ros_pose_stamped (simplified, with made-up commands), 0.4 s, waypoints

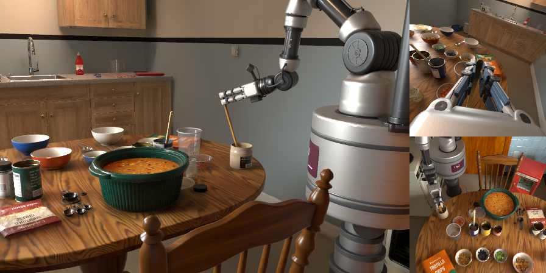R 463 -399 274, 87 -36 -34, -38 -92 0, 15. Camera 292 1090 483, 16 -96 -24, -98 -17 2
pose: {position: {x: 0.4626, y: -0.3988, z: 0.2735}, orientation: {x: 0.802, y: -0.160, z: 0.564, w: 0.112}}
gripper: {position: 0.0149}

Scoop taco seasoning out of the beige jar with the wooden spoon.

pose: {position: {x: 0.4832, y: -0.4070, z: 0.2564}, orientation: {x: 0.845, y: -0.168, z: 0.498, w: 0.099}}
gripper: {position: 0.0000}
